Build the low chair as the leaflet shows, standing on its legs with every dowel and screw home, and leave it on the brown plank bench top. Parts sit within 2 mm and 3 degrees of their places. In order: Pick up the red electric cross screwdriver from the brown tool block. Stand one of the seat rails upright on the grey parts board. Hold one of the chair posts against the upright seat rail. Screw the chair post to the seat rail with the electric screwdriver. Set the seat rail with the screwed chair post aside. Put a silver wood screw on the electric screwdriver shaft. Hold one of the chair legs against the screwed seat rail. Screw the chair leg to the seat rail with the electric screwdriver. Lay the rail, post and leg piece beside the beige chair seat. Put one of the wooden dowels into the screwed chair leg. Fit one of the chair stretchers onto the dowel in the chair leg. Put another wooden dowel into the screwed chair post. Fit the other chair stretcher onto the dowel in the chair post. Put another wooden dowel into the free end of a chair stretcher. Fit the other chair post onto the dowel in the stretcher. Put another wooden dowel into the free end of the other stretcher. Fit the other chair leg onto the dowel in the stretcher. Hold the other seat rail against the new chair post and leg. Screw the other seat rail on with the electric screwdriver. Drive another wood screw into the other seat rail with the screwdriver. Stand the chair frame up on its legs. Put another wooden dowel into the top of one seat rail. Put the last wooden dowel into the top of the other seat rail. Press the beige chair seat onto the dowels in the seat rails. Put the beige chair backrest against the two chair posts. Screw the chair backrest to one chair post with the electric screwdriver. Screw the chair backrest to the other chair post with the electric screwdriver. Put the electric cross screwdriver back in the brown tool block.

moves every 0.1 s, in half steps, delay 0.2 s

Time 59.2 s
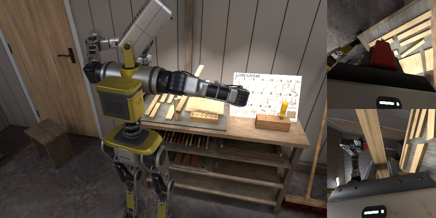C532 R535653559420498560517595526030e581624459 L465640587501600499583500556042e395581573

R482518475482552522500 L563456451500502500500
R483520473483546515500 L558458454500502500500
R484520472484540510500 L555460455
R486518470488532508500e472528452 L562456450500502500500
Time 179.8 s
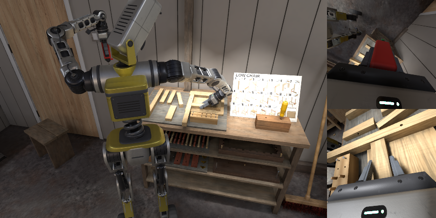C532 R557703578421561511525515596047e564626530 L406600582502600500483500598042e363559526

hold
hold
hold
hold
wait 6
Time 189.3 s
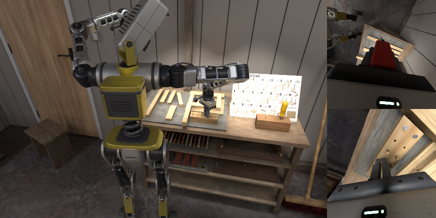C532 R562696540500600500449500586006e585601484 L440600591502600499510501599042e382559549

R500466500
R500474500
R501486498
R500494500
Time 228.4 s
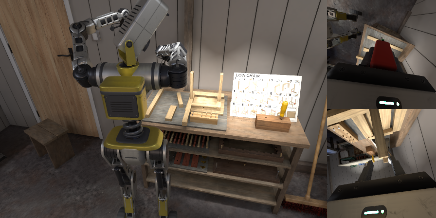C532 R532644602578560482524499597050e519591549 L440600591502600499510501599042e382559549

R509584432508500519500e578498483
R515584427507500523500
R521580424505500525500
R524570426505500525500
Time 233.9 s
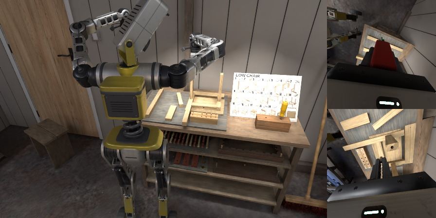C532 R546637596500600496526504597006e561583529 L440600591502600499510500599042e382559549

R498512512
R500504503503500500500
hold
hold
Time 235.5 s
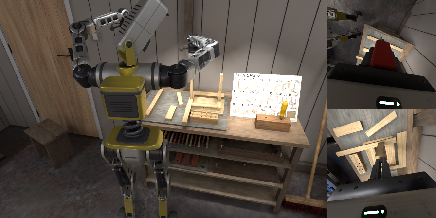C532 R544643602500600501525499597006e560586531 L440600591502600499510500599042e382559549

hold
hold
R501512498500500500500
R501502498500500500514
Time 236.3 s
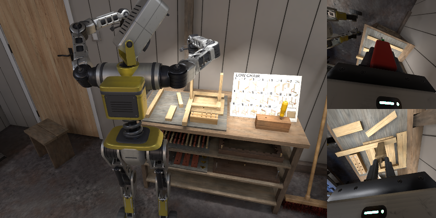C532 R544644602500600501526499597020e560587531 L440600591502600499510501599042e382559549

hold
R500498500
R500484500
R500468500
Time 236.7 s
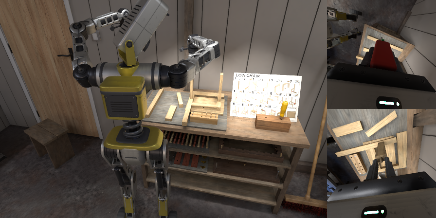C532 R544644602500600501526499597020e560586531 L440600591502600499510500599042e382559549

R497458500500498500500e494474498
R493462497501496498500
R478492492502488494500
R462528487502478488500
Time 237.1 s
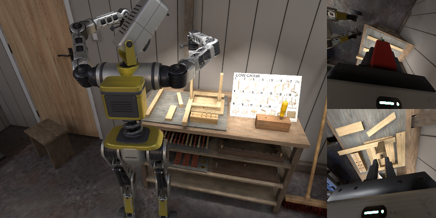C532 R543636602500600501524499597020e559582530 L440600591502600499510501599042e382559549

R447556483501470486500
R438572481501464486500
R432578479502462488500
R428578478502460488500
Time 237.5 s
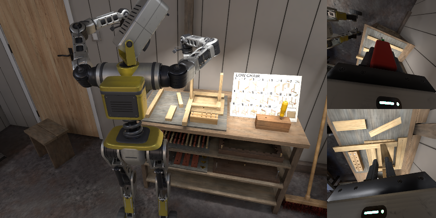C532 R533646598510599504502496600020e559584532 L440600591502600499510501599042e382559549

R426578476499460489500
R425576478498460490500
R425572478498458493500
R427566479498458493524
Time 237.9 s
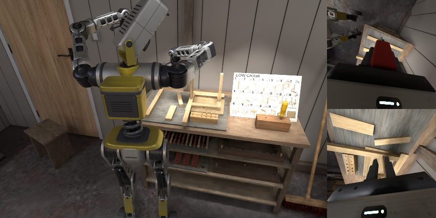C532 R516664593516598507471498596020e553590537 L440600591502600499510501599042e382559549

R431560480497460495500
R433556481496460499500
R426556481494454501500
R415558477492448501500e441530524
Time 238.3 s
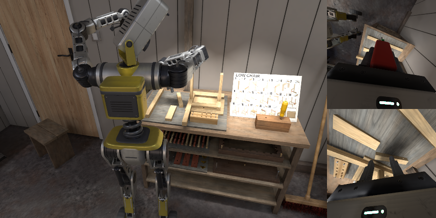C532 R501678589517598510443501582044e544597542 L440600591502600499510501599042e382559549

R408558477488442506500
R407554478484440510500
R412546478484444513500
R421536480486452514500
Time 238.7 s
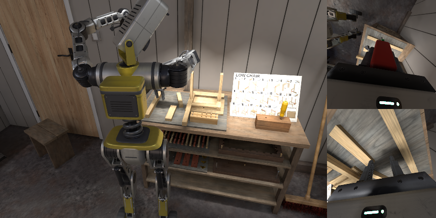C532 R481690584510599507414505550044e531605547 L440600591502600499510501599042e382559549

R442526486490468512500
R464518491495484506500
R483510496499496504500
hold
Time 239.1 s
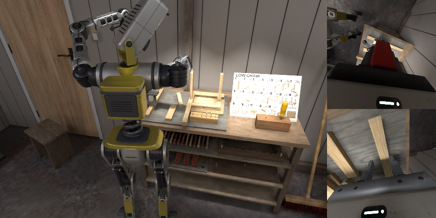C532 R468697581501600500403501526044e524611547 L440600591502600499510501599042e382559549

R502500501500500500500
hold
hold
R500510500
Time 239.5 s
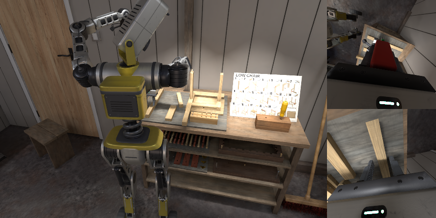C532 R467697581500600500403500526044e523612547 L440600591502600499510501599042e382559549

R500524500
R502536501500498500500
R502542501
R500538500
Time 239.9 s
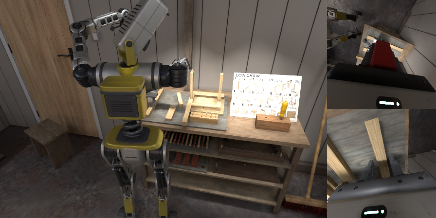C532 R467702581500600500403500525044e522615547 L440600591502600499510501599042e382559549

R501528498
R500516500
hold
hold
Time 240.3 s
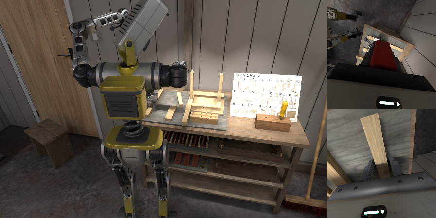C532 R467708581500600500403500525044e520619546 L440600591502600499510501599042e382559549

R500498500500500500460
R500498500500500500460
R500500500500500500460
R501500498500500500490
R500500500500500500490
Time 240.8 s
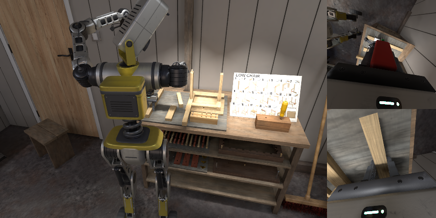C532 R467708581500600500403500525030e520619546 L440600591502600499510501599042e382559549

R500500500500500500490
hold
hold
R500484500
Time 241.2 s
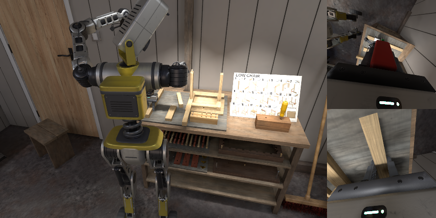C532 R467708581500600500403500525030e520619546 L440600591502600499510501599042e382559549

R500466500
R503446503503502497500
R509436502505508491500
R525428507510524478500
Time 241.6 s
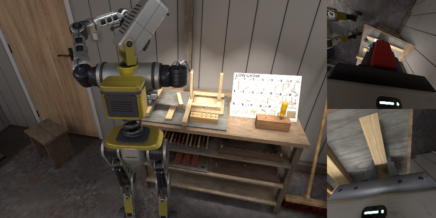C532 R468702581501600500403501525030e522614547 L440600591502600499510501599042e382559549

R544426513516540464500
R554430516521554458500
R561436516521562458500
R563442518522568461500
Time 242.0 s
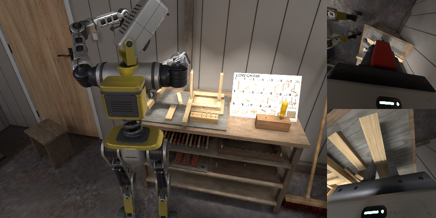C532 R476686583525597507417517553030e520603549 L440600591502600499510501599042e382559549

R561446516523570465500
R560448515524570471500
R561448514526572475500
R558452514526574477500
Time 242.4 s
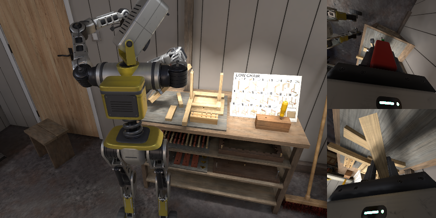C532 R489674587551586501462521590030e516597550 L440600591502600499510501599042e382559549

R555454514528574481500e498482499
R554456513529574487500
R553456514530572491500
R553458514532572495500
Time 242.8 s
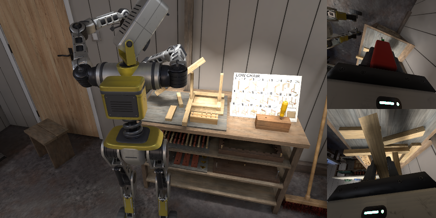C532 R503663590558580484527499596030e517594550 L440600591502600499510501599042e382559549

R551460516533572498500
R549462516534572502500
R547462518533570507500
R549462519534568512500
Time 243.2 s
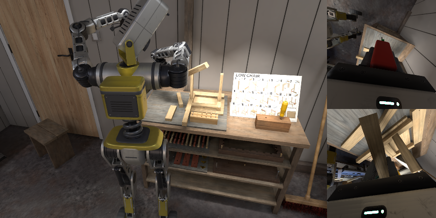C532 R513655594548585477570480569030e525590548 L440600591502600499510501599042e382559549

R548462521536568516500
R546462522535566521500
R548460524535562523500
R548458524533558527500
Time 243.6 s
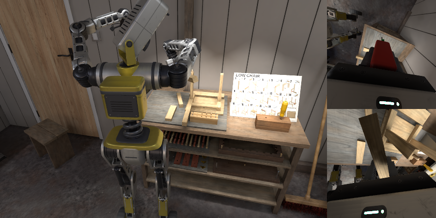C532 R524647599525595482596478517030e540585543 L440600591502600499510501599042e382559549

R548458524529550528500
R540464517518532522500
R530472511508514512500
R513486506502504504500
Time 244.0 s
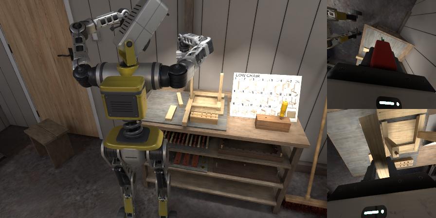C532 R534639603502600499598498478030e554582535 L440600591502600499510501599042e382559549

hold
hold
R498498499500500500500
R498498499
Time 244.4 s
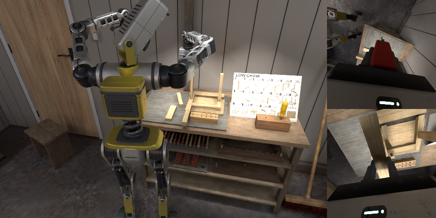C532 R536637604500600500597500476030e554582534 L440600591502600499510501599042e382559549

hold
hold
R511498493497502500500
R522496489
R527496489
